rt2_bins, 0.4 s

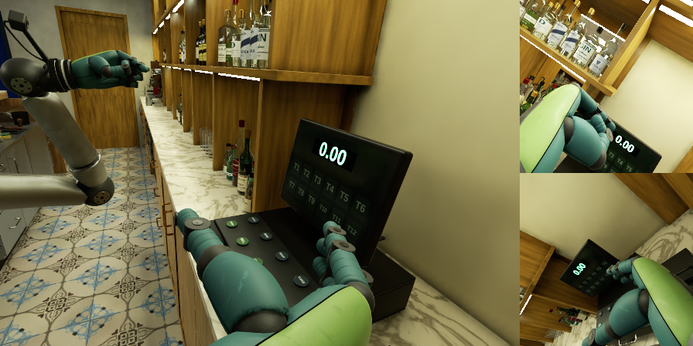R 537 -283 1362, 23 97 -3, 95 -23 -21, 96, tips 15 -12 123, 21 106 124, 4 106 125, -13 107 122, -28 104 102. L 488 216 1461, 77 -62 -11, -62 -71 -35, 0, tips 22 -45 81, 18 -48 125, 6 -44 75, -10 -40 66, -22 -39 60. Camera 452 -434 1476, 42 83 -36, 90 -43 6

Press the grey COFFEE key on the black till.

0 128 128 128 128 128 128 0 128 128 128 128 128 128 128 128 128 128 128 128 128 128 128 174 126 79 177 143 124 255 127 128 128 128 129 128 128 128 128 128 128 128 128 128 128
